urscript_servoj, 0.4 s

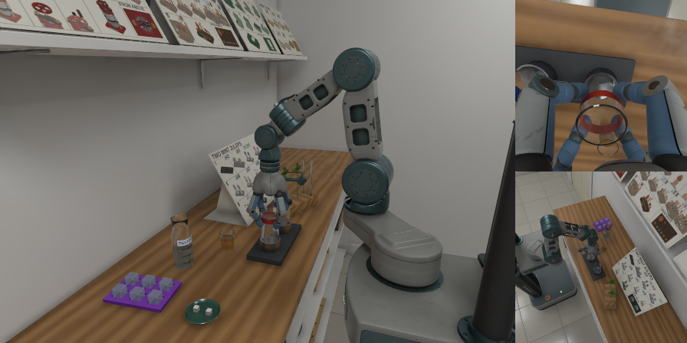R joints 56 -48 2 132 -1 45 -57, 426 -173 117, 0 1 -100, 64 77 1, 50, tips 0 -34 156, 35 0 157, 0 34 157, -34 0 156. Torso joints 582. Base. Camera 148 696 564, 32 -90 -31, -94 -33 -2
servoj([0.9841, -0.8389, 0.0405, 2.3097, -0.0202, 0.7897, -1.0036])
rq_move(176)
set_thumb([0.000, -0.034, 0.156])
set_index([0.035, 0.000, 0.157])
set_middle([0.000, 0.034, 0.157])
set_ring([-0.034, 0.000, 0.156])
set_torso([0.582])
set_base([0.000, 0.000, 0.0000])

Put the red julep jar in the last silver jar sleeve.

rq_move(165)
set_thumb([0.000, -0.039, 0.156])
set_index([0.039, 0.000, 0.157])
set_middle([0.000, 0.039, 0.157])
set_ring([-0.039, 0.000, 0.157])
